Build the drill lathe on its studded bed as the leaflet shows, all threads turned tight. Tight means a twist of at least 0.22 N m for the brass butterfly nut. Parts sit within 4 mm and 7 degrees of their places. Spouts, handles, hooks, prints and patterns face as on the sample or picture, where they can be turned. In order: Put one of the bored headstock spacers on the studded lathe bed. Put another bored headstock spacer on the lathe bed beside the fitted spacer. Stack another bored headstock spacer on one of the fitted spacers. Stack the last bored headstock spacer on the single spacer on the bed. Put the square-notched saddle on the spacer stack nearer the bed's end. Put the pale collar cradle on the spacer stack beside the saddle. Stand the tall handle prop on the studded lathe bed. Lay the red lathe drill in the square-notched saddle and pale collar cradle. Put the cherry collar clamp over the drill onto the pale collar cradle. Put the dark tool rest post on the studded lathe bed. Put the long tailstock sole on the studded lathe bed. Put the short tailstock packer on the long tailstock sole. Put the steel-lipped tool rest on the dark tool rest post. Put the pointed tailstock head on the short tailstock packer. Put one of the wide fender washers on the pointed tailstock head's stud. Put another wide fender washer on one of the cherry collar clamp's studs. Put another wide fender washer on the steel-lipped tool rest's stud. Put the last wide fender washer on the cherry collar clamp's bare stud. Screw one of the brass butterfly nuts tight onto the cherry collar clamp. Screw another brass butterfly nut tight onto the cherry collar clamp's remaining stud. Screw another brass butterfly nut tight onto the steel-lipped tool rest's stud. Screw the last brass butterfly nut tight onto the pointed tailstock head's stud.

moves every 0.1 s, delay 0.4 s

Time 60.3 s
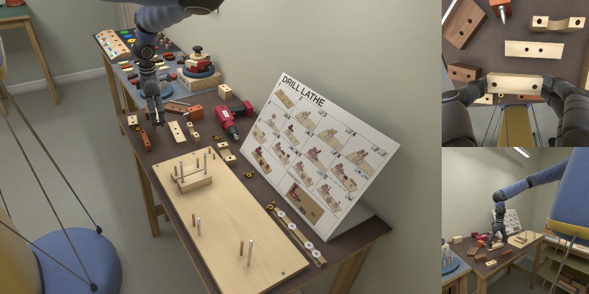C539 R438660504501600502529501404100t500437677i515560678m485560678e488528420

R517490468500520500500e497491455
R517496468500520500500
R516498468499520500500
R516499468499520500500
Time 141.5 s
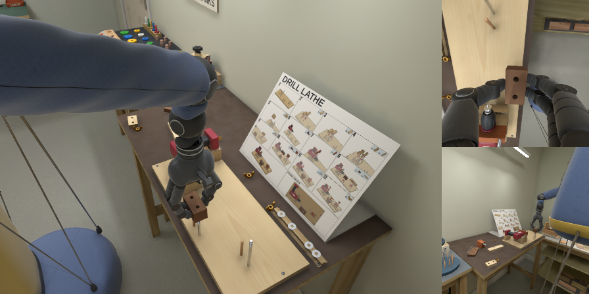C539 R485654384501600500412501452031t500473676i515527678m485527678e436517300

hold
R499499500499500500500t500521492i500482493
R498500501
R498502501499500501500
R498503501499500501500
R499505501
R499506501
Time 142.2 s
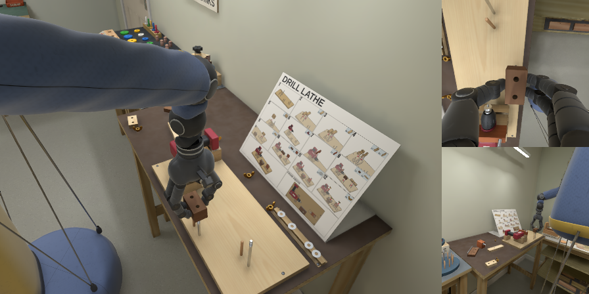C539 R485654384501600500412501452031t500473676i515526678m485526678e437517301

R499509500
R498512500
R498518500
R499522501
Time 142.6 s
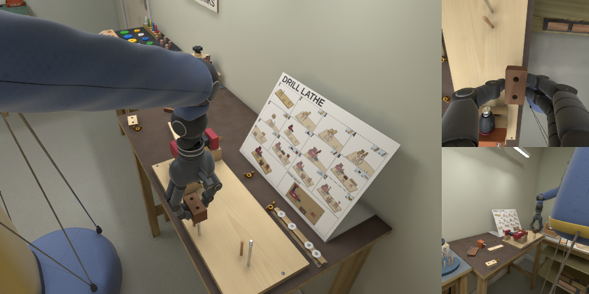C539 R485656384500600499412499452031t500472676i515526677m485526678e439517303

R498525501e508508508
R498524501
R498519500
R499513500
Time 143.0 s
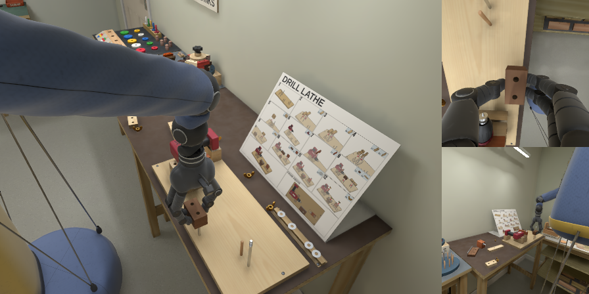C539 R485663384500600499412499452031t500472676i515526677m485526678e442518306

R498507500
R498503500
hold
hold
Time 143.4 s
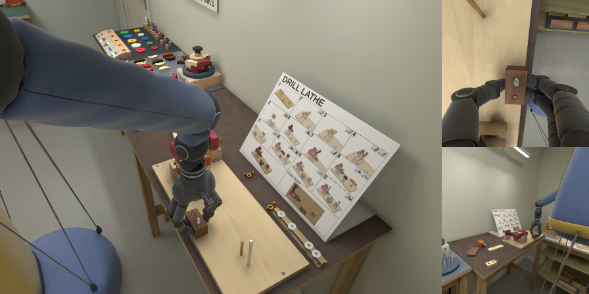C539 R485673384500600499412499452031t500472676i515526677m485526678e445521309

Rt500516495i500487496m500486496
Rt500506499i500495499m500495499
Rt500499500i500501500m500501500
Rt500498500i500502500m500502500
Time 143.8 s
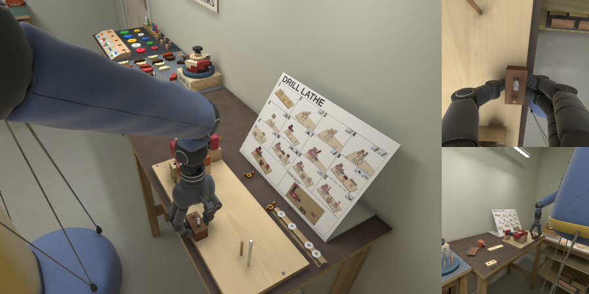C539 R485675384500600499412499452031t500473676i515526677m485526678e445521309

Rt500497500i500503500m500503500
Rt500496500i500504500m500504500
Rt500495500i500505500m500505500
hold
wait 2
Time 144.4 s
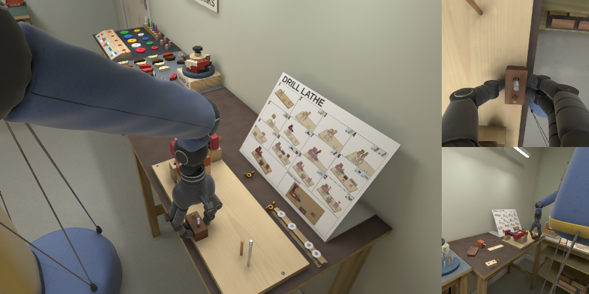C539 R485675384500600499412499452039t500469676i515530678m485530678e445521309

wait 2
R499492500
R499484500t500498500i500502500m500502500
R498470502
R497458506
